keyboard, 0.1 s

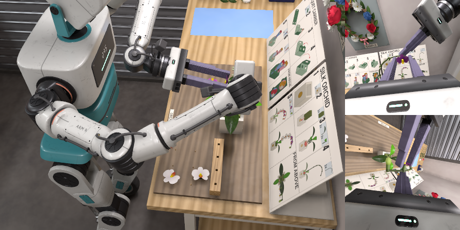R 147 787 795, 11 65 76, 10 -76 64, 0. L 102 785 805, 96 24 -15, -15 1 -99, 42. Base. Camera 1149, -4 75 66, 100 6 0

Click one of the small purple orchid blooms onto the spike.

R> a1 L> d1 x9
